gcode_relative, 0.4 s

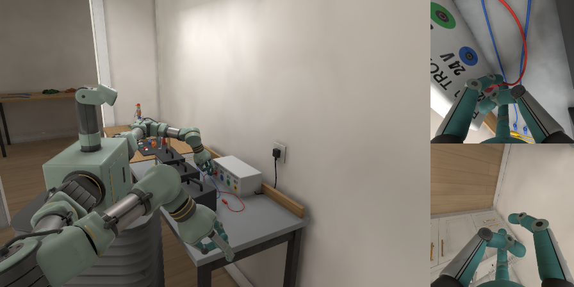R 447 -330 216, 57 10 -82, 81 14 57, 31, tips 0 28 102, 19 10 146, -18 10 147. L 410 517 45, 37 10 -92, -79 -49 -37, 16, tips 0 -29 103, 5 -3 145, -13 -4 147. Base. Camera 415 -907 685, 2 95 -31, 100 -1 1

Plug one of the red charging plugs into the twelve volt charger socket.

T1 G91 G1 X0.0 Y0.0 Z0.0 A0.0 B0.0 C0.0 S31.1
T2 G91 G1 X6.4 Y4.8 Z0.9 A0.0 B0.0 C0.0 S14.5
T2 M100 (index) 18.8 9.7 8.6
T2 M100 (middle) -4.4 15.7 -0.8
